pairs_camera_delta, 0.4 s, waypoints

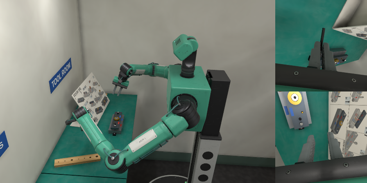R -158 13 1772, -39 81 44, -92 -35 -18, 26. L -323 224 1552, 0 46 89, -11 -88 45, 5. Base. Camera 1071, 3 -89 -46

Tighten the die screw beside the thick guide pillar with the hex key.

R: position x=-12 y=+29 z=-96 rotation rx=+6.9 ry=-27.0 rz=-11.1 | L: position x=+56 y=-43 z=+12 rotation rx=+1.9 ry=-8.7 rz=-30.1 grip=-5 | base forward=+0 left=+0 turn_left=+0.0
